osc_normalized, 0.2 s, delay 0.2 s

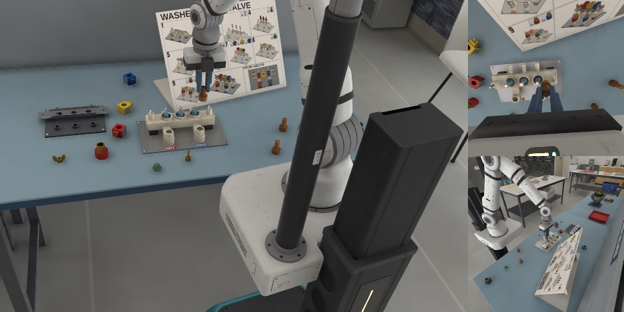R 483 139 140, 0 -1 -100, -13 -99 1, 14. Base. Camera -607 564 893, 68 -34 -65, -38 -92 9

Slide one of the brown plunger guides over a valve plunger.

[-0.001, 0.014, -0.026, 0.000, 0.000, 0.000, 0.99, 0.000, 0.000, 0.000]
